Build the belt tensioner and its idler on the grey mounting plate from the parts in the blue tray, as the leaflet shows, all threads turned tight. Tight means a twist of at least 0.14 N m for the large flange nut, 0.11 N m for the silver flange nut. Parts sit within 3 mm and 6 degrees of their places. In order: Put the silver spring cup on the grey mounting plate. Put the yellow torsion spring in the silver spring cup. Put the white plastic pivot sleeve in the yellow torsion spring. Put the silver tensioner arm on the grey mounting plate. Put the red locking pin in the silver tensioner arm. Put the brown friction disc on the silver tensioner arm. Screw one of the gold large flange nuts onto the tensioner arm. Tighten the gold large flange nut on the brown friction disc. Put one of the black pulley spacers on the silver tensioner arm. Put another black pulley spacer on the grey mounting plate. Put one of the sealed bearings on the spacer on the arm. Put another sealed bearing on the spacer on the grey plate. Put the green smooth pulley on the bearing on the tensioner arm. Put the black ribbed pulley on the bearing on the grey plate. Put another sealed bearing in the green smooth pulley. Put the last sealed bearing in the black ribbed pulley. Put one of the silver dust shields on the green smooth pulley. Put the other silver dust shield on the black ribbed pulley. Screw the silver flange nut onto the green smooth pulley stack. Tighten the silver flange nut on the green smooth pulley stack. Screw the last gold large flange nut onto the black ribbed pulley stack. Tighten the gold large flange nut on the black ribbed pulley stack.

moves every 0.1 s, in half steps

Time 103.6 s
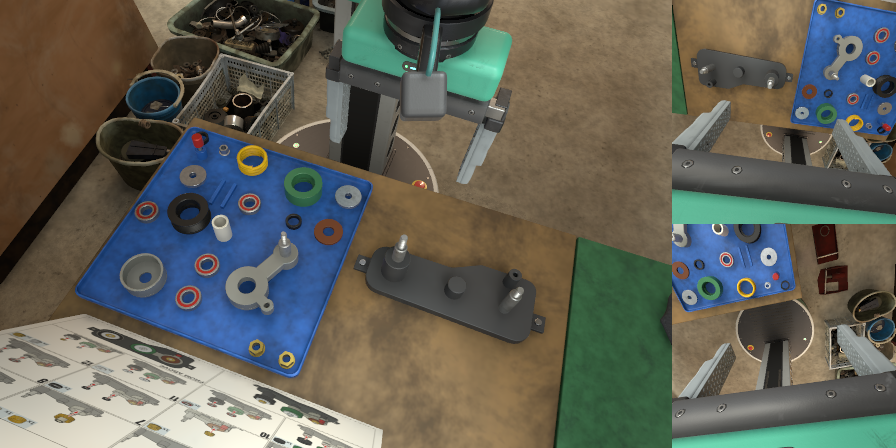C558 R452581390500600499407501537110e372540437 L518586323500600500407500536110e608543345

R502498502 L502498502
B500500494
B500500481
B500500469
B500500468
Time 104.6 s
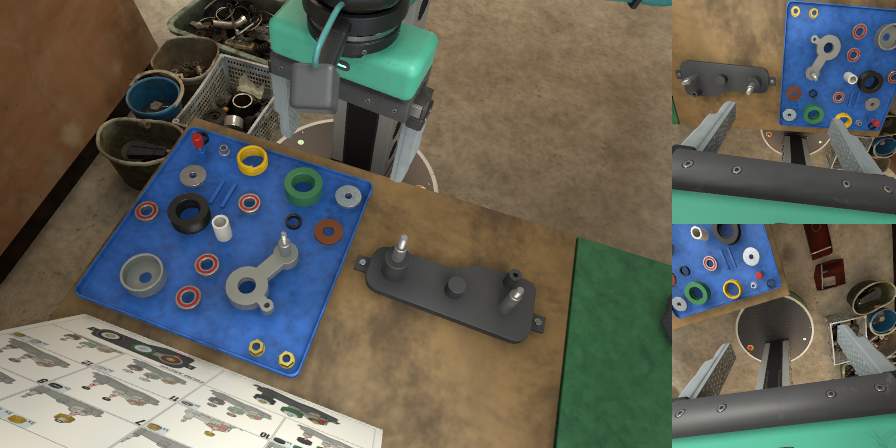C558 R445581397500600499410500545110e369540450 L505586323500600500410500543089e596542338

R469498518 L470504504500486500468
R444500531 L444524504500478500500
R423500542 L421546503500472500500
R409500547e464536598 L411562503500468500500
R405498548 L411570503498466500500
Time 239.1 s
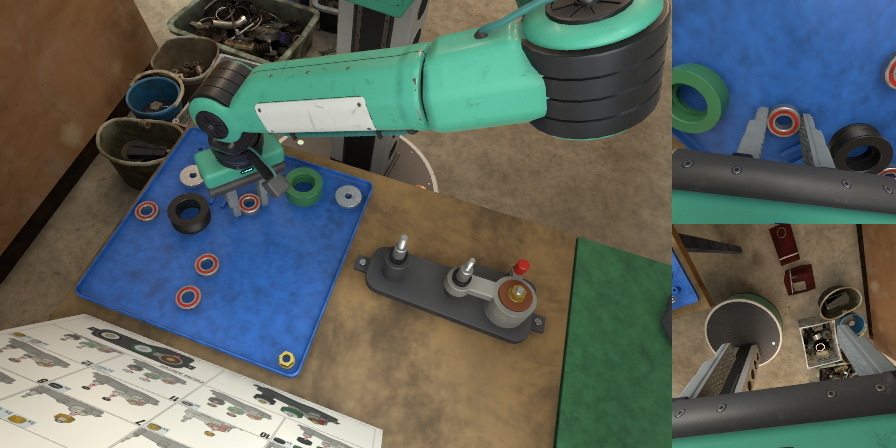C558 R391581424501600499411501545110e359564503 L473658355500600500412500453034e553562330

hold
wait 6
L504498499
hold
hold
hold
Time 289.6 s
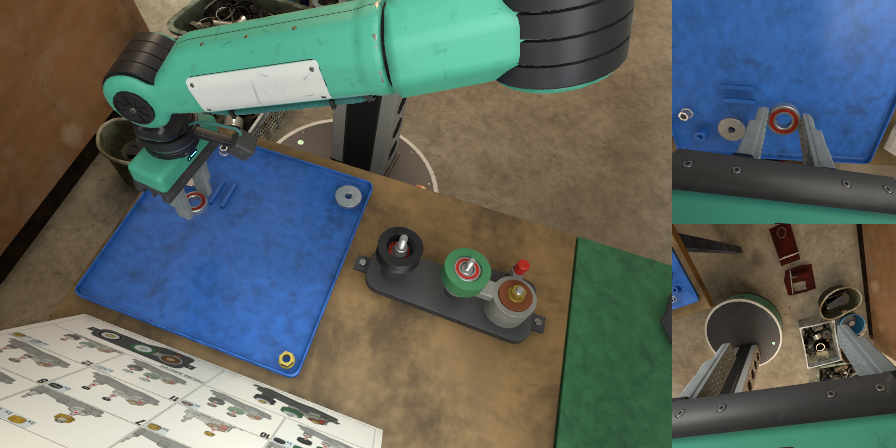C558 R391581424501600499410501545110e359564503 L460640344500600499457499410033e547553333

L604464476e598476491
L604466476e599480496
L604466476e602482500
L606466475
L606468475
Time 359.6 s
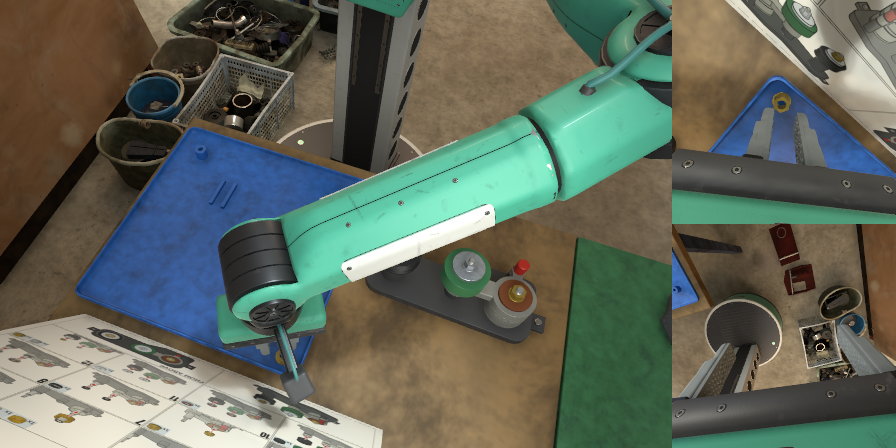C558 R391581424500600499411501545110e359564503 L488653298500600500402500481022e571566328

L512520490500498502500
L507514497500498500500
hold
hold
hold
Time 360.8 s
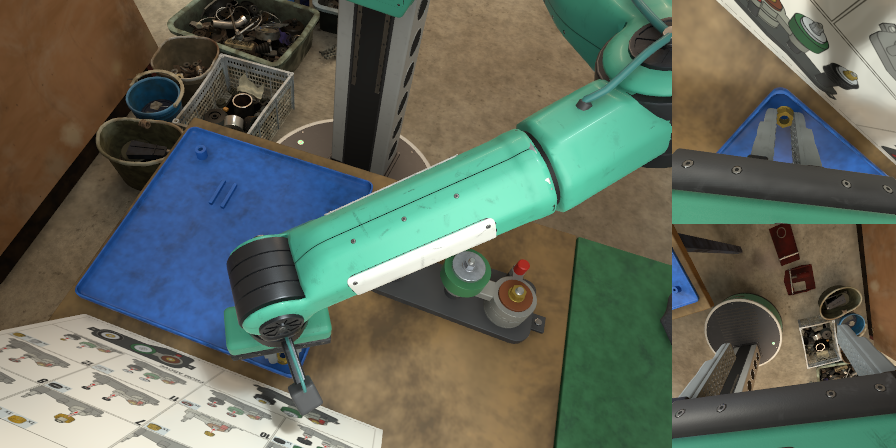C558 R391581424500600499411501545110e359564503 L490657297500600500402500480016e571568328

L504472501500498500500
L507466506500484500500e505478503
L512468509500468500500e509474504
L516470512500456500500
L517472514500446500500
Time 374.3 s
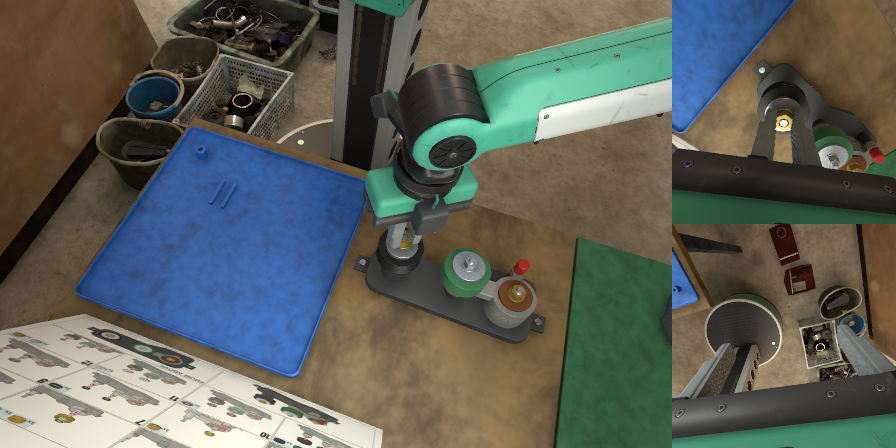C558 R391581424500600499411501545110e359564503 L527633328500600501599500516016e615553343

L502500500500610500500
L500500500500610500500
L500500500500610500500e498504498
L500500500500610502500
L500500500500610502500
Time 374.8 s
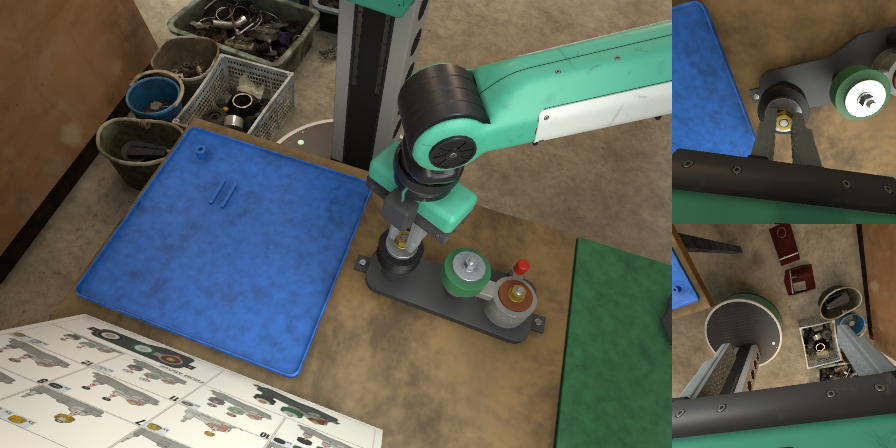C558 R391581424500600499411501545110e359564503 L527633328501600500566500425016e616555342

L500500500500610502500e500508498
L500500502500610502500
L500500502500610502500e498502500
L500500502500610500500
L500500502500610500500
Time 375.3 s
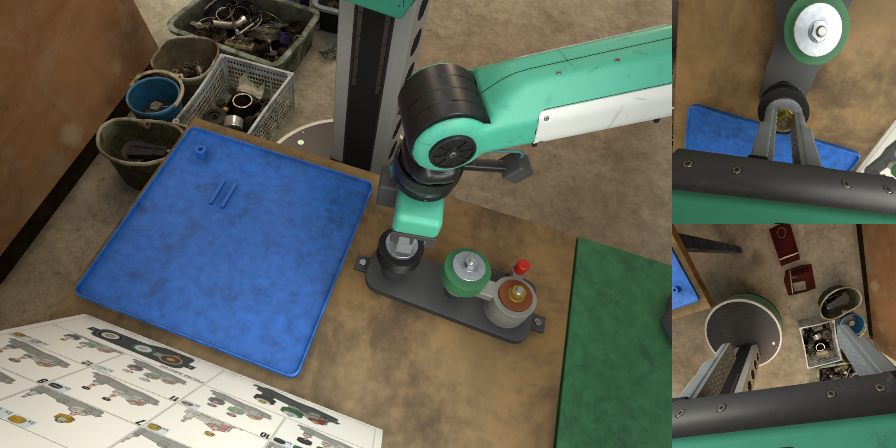C558 R391581424500600499411501545110e359564503 L527633327501600500472500404016e616556342

L499500504500612502500e498508498
L499500504500612500500
L499500504502610500500
L499500504502610500500e498506498
L499500504500610500500
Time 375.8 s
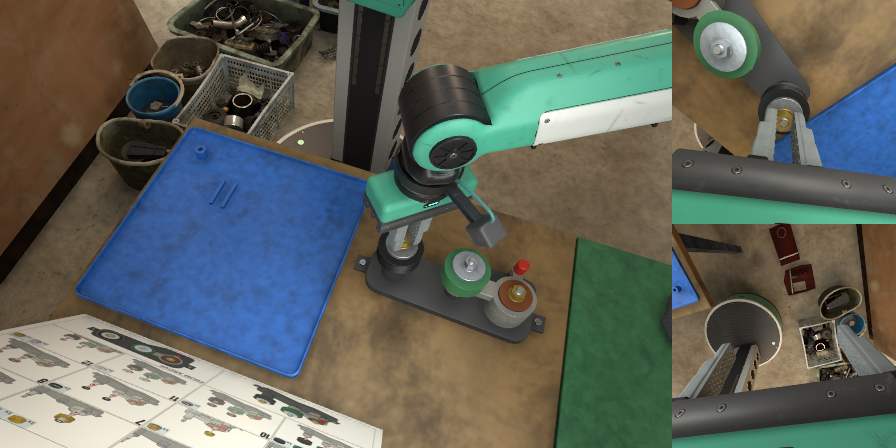C558 R391581424500600499411501545110e359564503 L527633327500600499404500473016e617558342

L499500504500610500500
L501500504502610500500e498506498
L501500504502610500500
L501500504500610500500e496500499
L501500504500610500500
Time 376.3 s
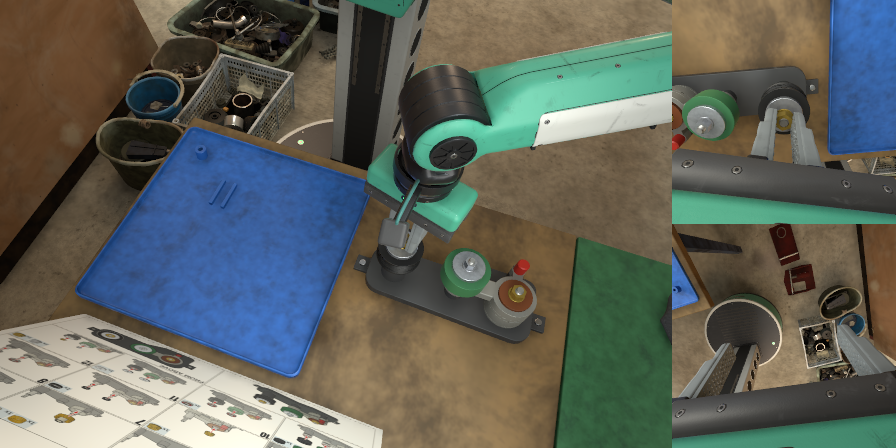C558 R391581424500600499411501545110e359564503 L527634327500600500426500567016e617559342

L501500504500610498500
L503498505500586500500
L503498503500544500500
hold
hold
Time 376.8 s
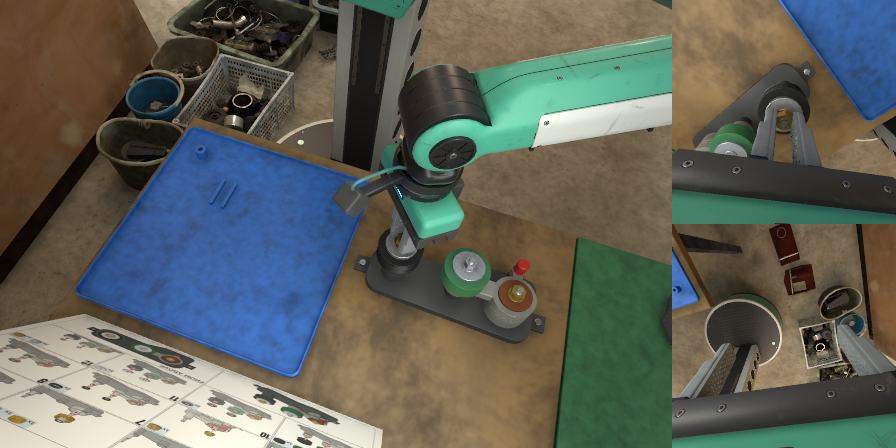C558 R391581424500600499411501545110e359564503 L527634327500600500467500594016e617561342

hold
L503498503500498498510
hold
L502498502
L500500502500500500500
L500500502500476500500e497494497
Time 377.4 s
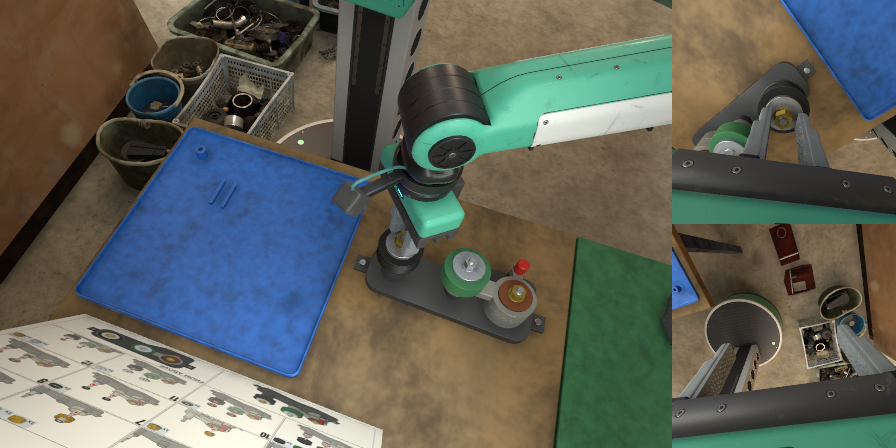C558 R391581424500600499410501545110e359564503 L527634328500600500467500594026e617561342

L502498500500434500500
L502498500500402500500e498492500
L502500502500392500500
L502498502500390502500
L502498502500390502500e498492502
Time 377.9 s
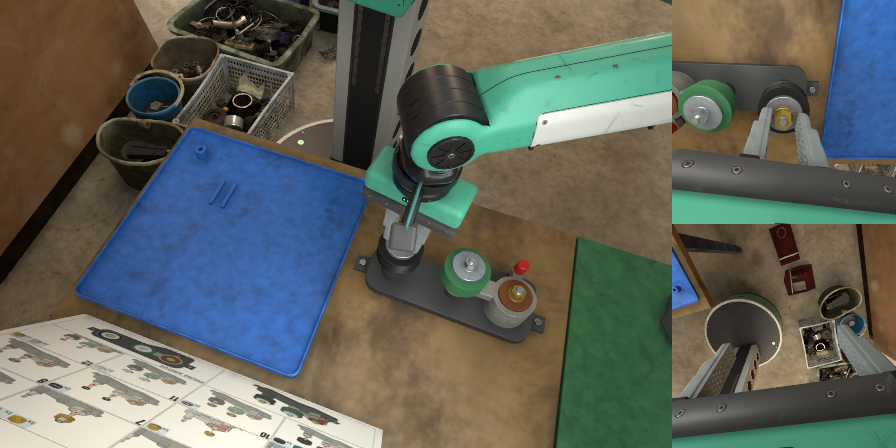C558 R391581424500600499411501545110e359564503 L527634328500600500408500540026e617560342

L502498500500390500500
L502498500500390500500
L502498500500390500500e496494499
L502498502500390500500
L502498502500390500500
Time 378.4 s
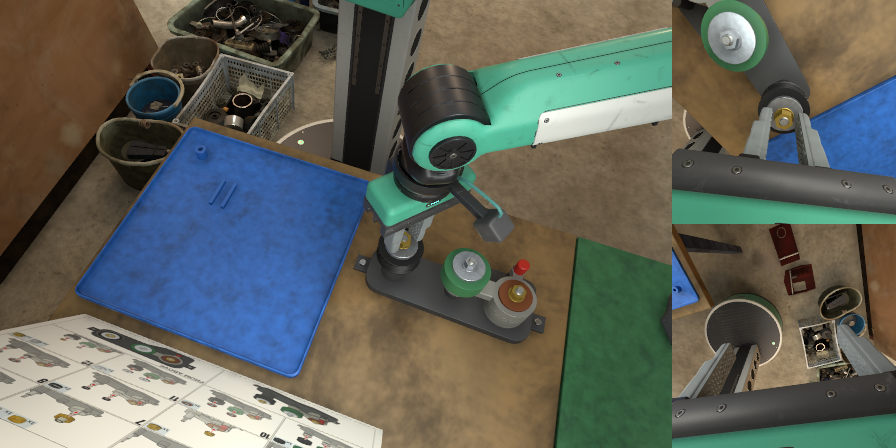C558 R391581424500600499411501545110e359564503 L527633328500600500417500444026e617557342

L502500502500390500500e496494499
L502500500500392500500
L500498500500390500500
L502498502500390500500e496494499
L502498502498390500500
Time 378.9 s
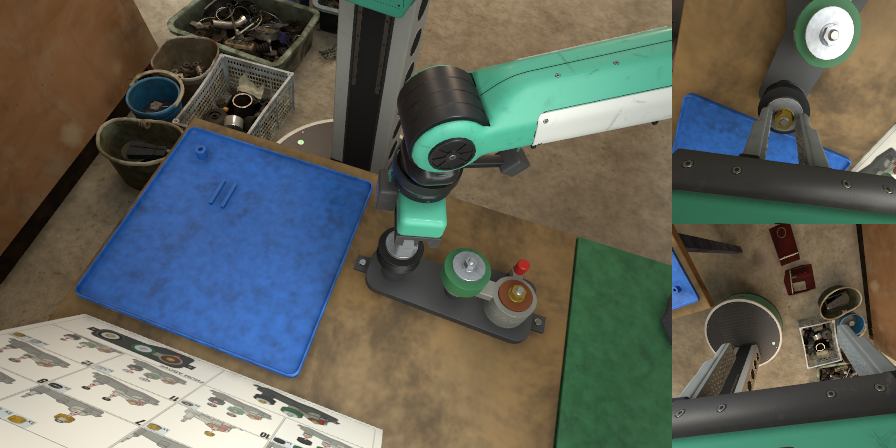C558 R391581424500600499411501545110e359564503 L527634328500600500503500400026e616556342

L502498502498392500500
L502498502500392500500e496494499
L502498500500390500500
L500498500500390500500e494490499
L502500502500390500500
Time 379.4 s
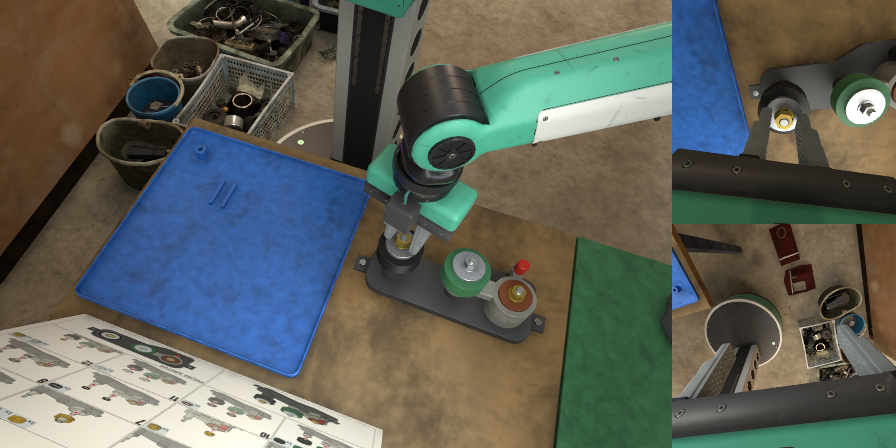C558 R391581424500600499411501545110e359564503 L527634328501600500586500449026e616555342

L502498502500390500500
L502498502500390500500e496494499
L502498500498390500500
L502500500498390500500e494486501
L502500502500392500500
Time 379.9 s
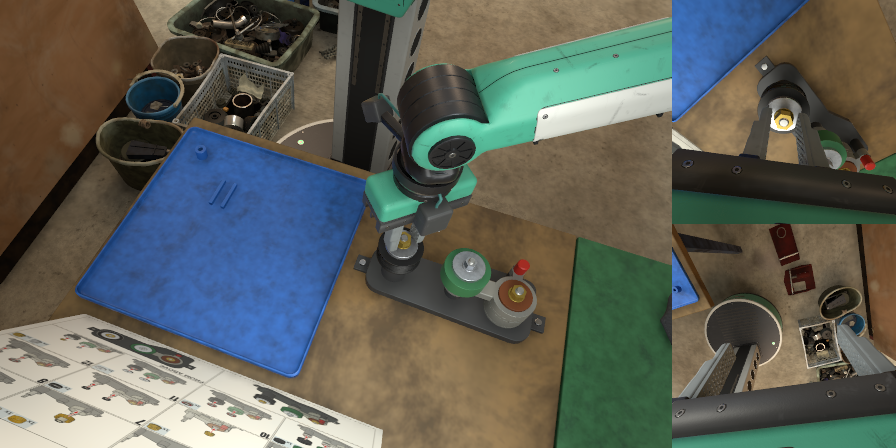C558 R391581424500600499411501545110e359564503 L527634328500600500589500546026e615553343

L502498502500414500500
L502498502500456500500
hold
hold
L500498500500502500474
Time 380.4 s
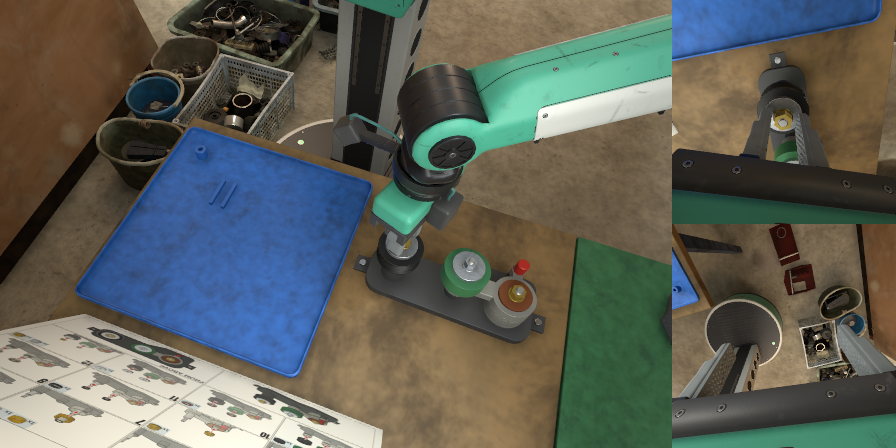C558 R391581424500600499411501545110e359564503 L527634328500600500564500577026e615552343

hold
hold
hold
L502500502500508500500
L502500500500544500500
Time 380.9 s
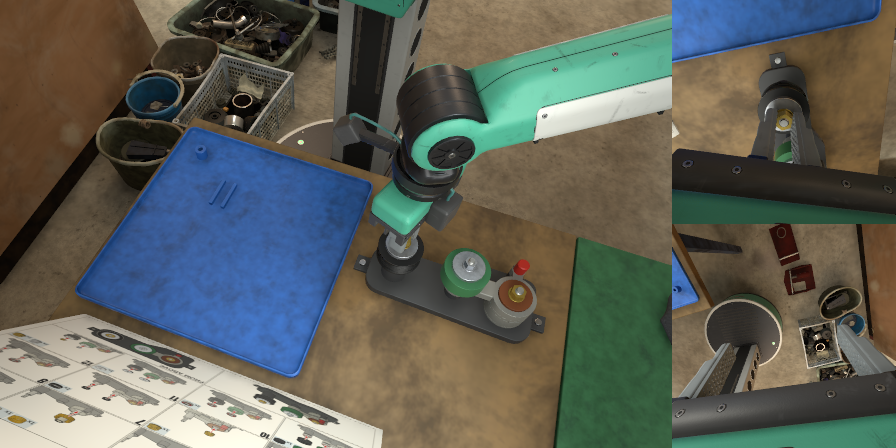C558 R391581424500600499411501545110e359564503 L527633328501600500566500575016e615552343

L502500500500584500500e500504498
L502500500500606500500
L502500500500610500500
L502500500500610500500e500506498
L502500500500610500500
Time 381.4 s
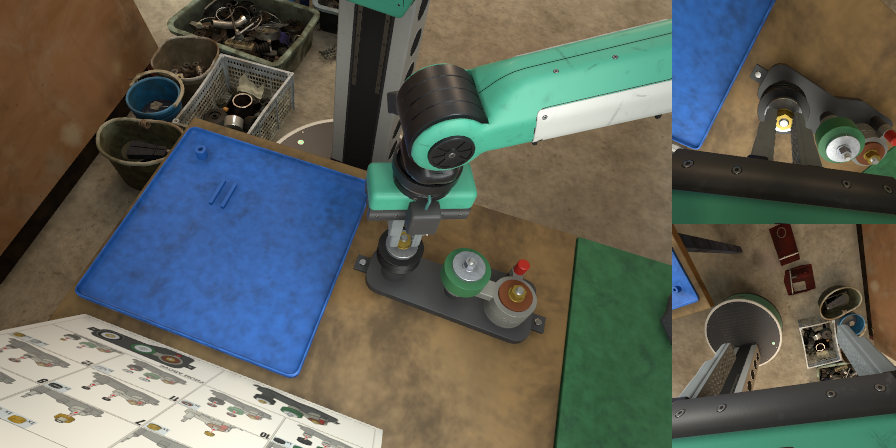C558 R391581424500600499411501545110e359564503 L527634328501600500600499495016e615554342

L502500500500610500500
L500500500500610500500e500506498
L500500500500610500500
L500500500500610500500e498504498
L500500500500610500500
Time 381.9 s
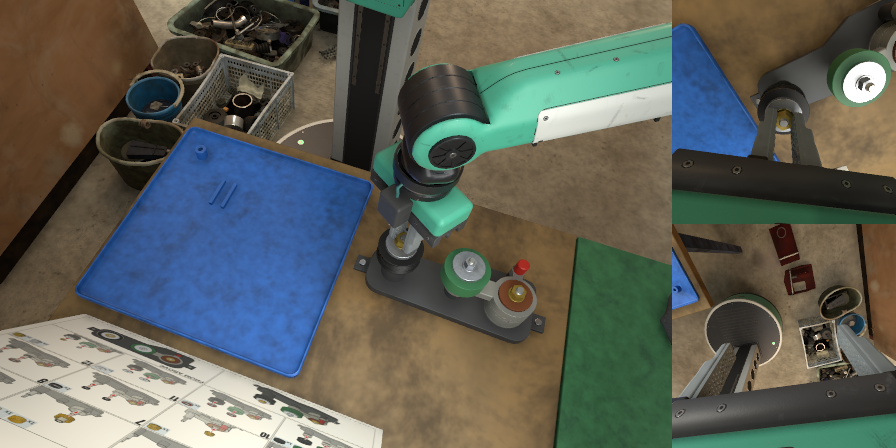C558 R391581424500600499411501545110e359564503 L527634328501600500549499413016e616556342

L500500500500612500500
L500500500500610500500e498504498
L500500502500610500500
L500500502500610500500
L500500502502610500500e498506498
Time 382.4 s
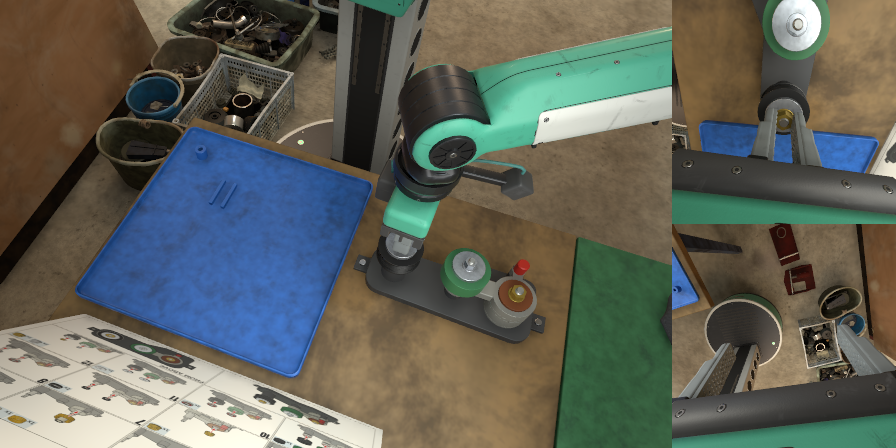C558 R391581424500600499411501545110e359564503 L527634327500600499452500412016e617557342

L500500502500610500500
L500500502500610500500
L500500502500610500500e498506498
L502500502500610500500
L502500502500612500500e498500500
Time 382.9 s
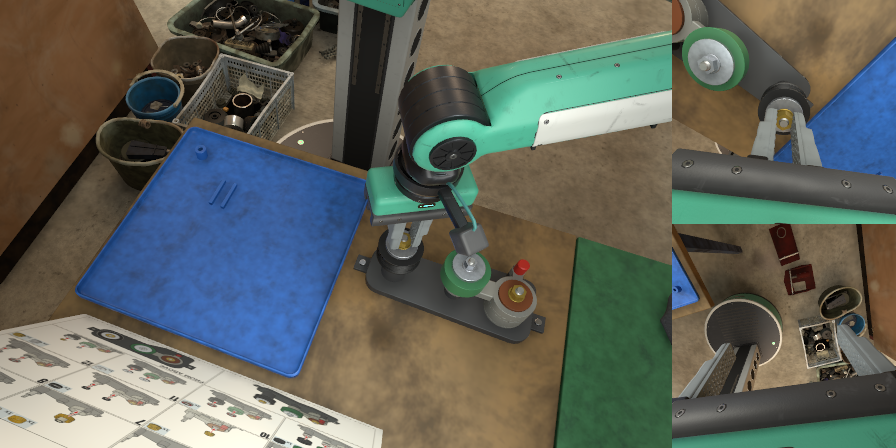C558 R391581424500600499411501545110e359564503 L527634327500600500400500494016e617559342

L502500502500610500500
L502500502500610500500
L502500502500610500500e497504497
L502500502500610500500
L502500502500604500500
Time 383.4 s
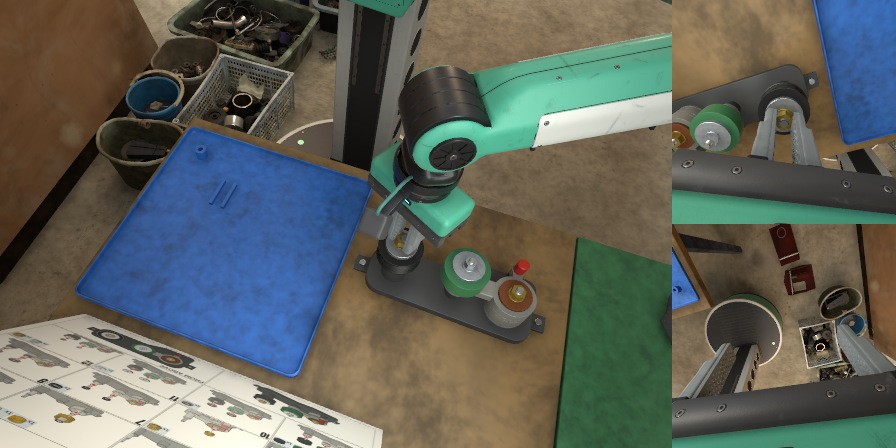C558 R391581424500600499411501545110e359564503 L527634327500600500442500581016e617560342

L502500502500566500500
hold
hold
hold
L503498503500500500510
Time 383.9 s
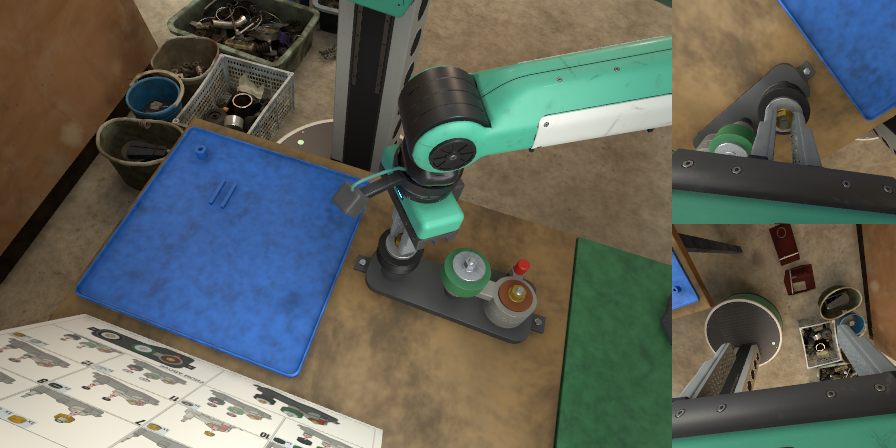C558 R391581424500600499411501545110e359564503 L527634327500600500468500595016e617561342

hold
hold
hold
L500500500500476500500
L500500500500434500500e492492498
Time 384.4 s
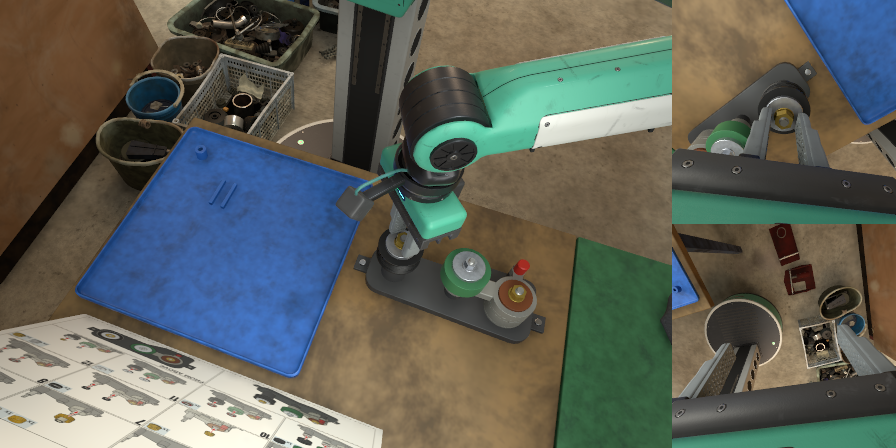C558 R391581424500600499411501545110e359564503 L527634328500600500456500590026e617561342

L502498500500402500500
L502496502500392500500
L502498502500390500500e494492499
L502498502500390500500
L502498500500390500500
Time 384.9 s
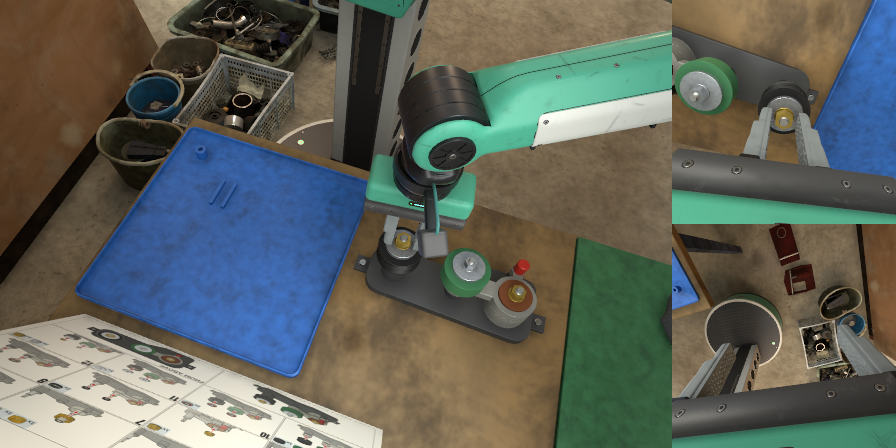C558 R391581424500600499411501545110e359564503 L527634328500600500401500512026e617559342

L502498500500390500500e496494499
L502498500500390500500
L500498502500392500500
L502500502500392500500e496494499
L502498500500390500500
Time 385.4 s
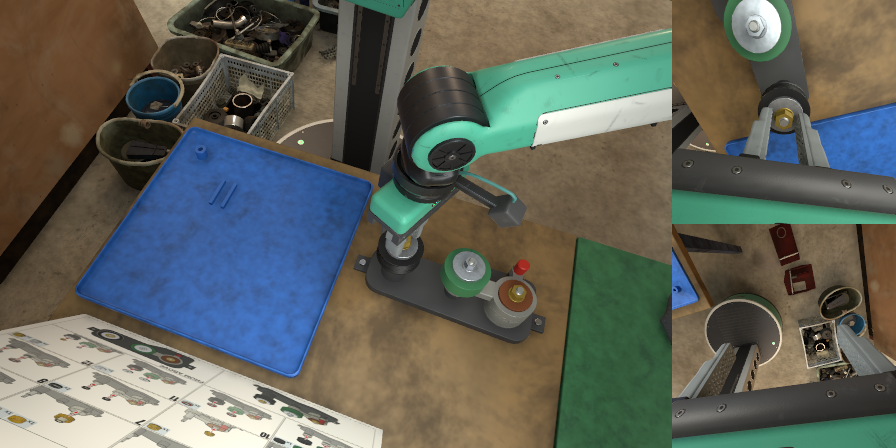C558 R391581424500600499411501545110e359564503 L527634327500600500436500423026e616557342

L502498500500390500500
L502498502500390500500e496494499
L502498502498390500500
L500498502498390500500
L502500502500392500500e496494499
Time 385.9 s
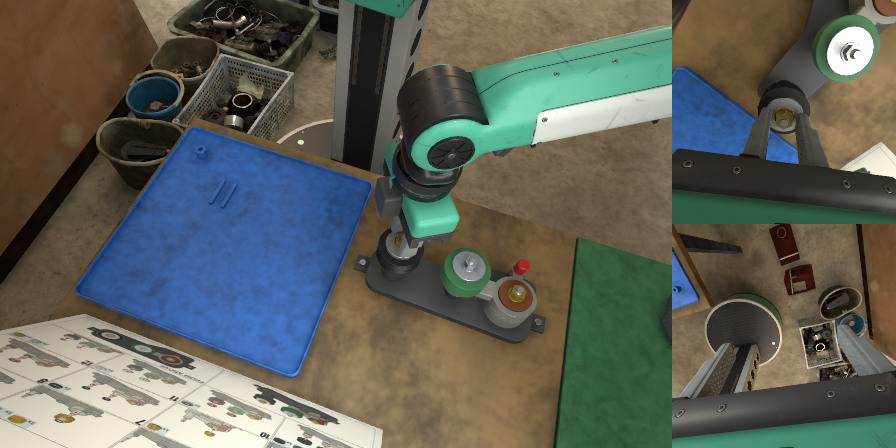C558 R391581424500600499411501545110e359564503 L527634328501600500531500405026e616556342

L502498500500390500500
L502498500500390500500
L502498502500390500500e496492499
L502498502500390500500
L500498502498390500500
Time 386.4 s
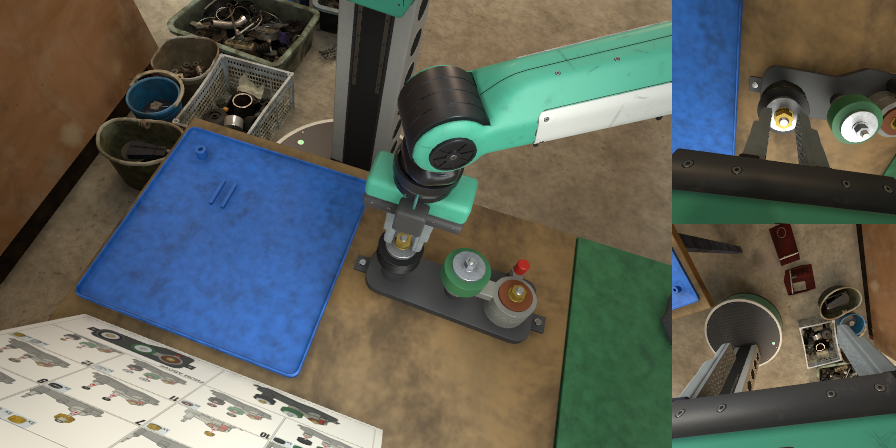C558 R391581424500600499411501545110e359564503 L527634328500600500597500476026e616554342

L502500502498390500500e494494499
L502498502500390500500
L502496500500392500500e496488501
L502498500500390500500
L502498500500414500500
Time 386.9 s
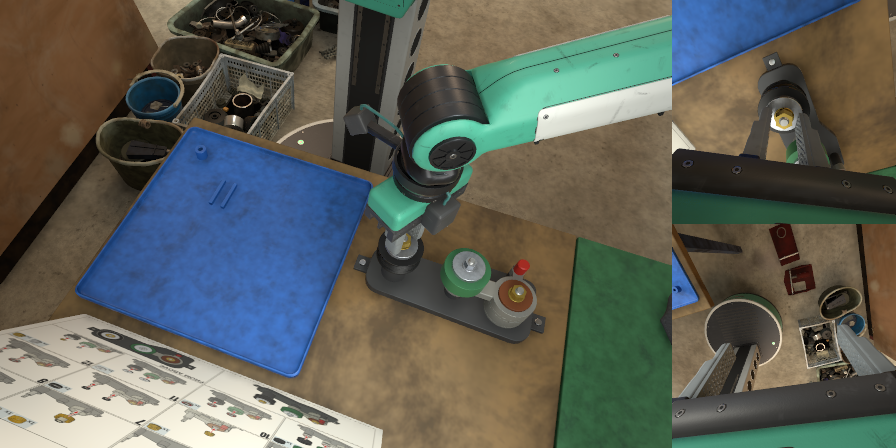C558 R391581424500600499411501545110e359564503 L527634328500600500573500568026e615552343

L502498502500458500500
L502500502500488500500
hold
hold
L502498500500500500474
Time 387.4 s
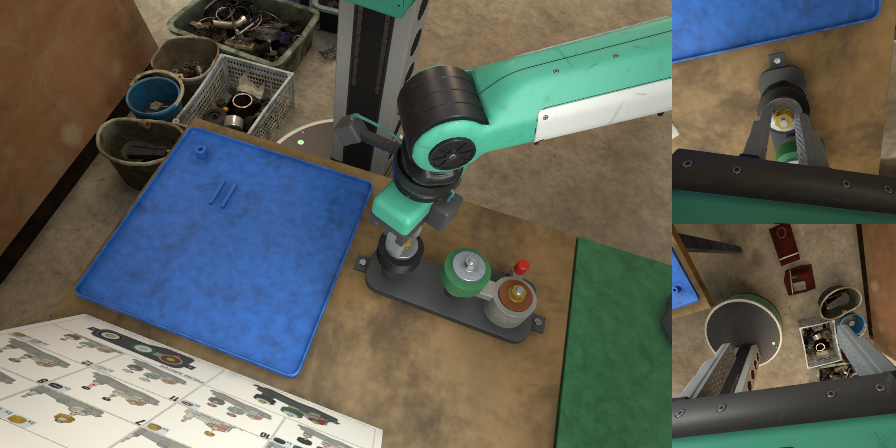C558 R391581424500600499411501545110e359564503 L527634328500600500566499575026e615552343

hold
hold
hold
L502498502500526500500
L502498502500568500500e498500498
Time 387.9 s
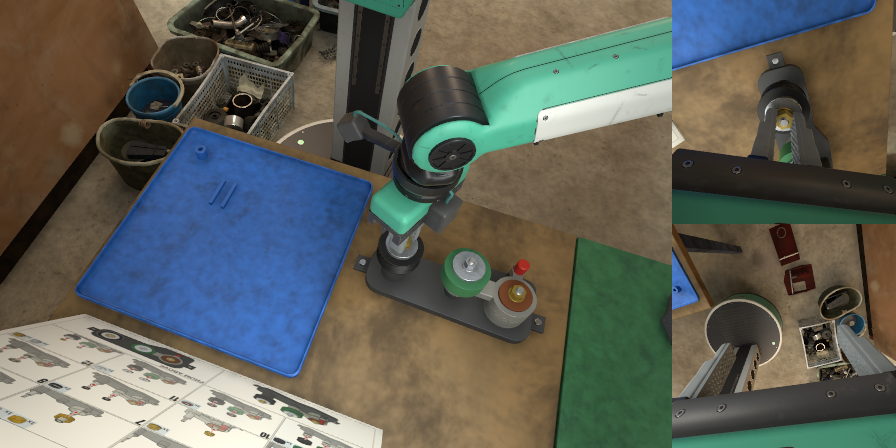C558 R391581424500600499411501545110e359564503 L527634328501600500575499566016e615553343

L502498502500598500500
L502498502500608500500
L502498502500610500500e498506498
L502498502500610500500
L500498502500608500500
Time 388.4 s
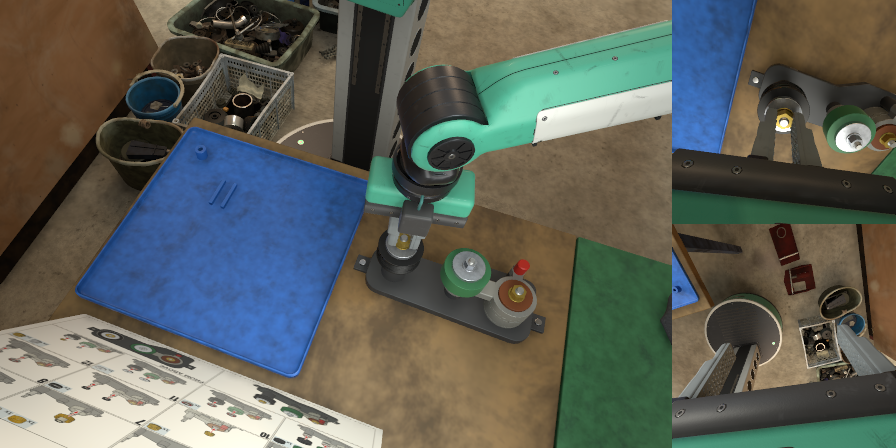C558 R391581424500600499411501545110e359564503 L527634328501600500596499473016e615554342

L500498502500610500500e498506498
L500498502500610500500
L502498502500610500500e500502500
L502498502500610500500
L502498502500610500500
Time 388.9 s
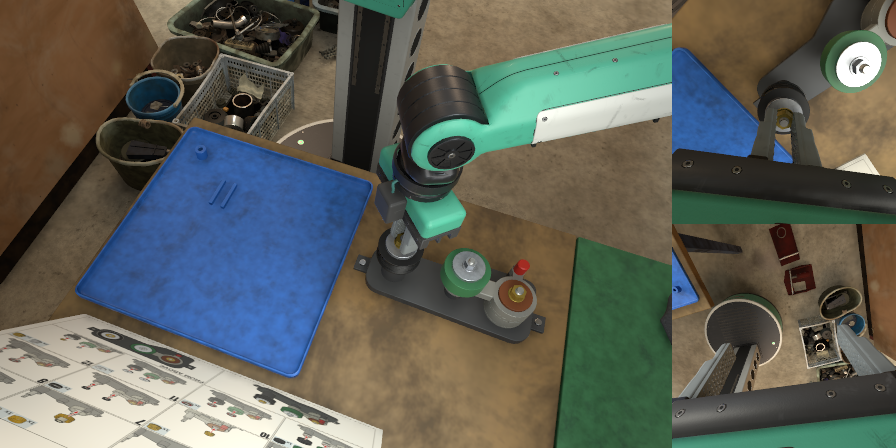C558 R391581424500600499411501545110e359564503 L527634328501600500529499404016e616556342

L500498502500610500500e498504498
L500498502500608500500
L500498502500610500500
L500498502502610500500e498504498
L502498502502610500500
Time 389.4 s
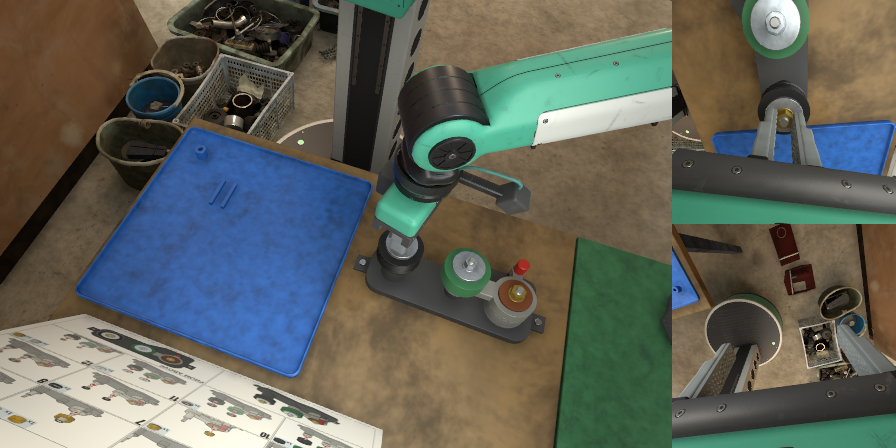C558 R391581424500600499410501545110e359564503 L527634328500600500435500424016e616557342

L502498502500610500500
L502498502500608500500e498504498
L502498502500608500500
L500498502500610500500
L500498502500610500500e498506498
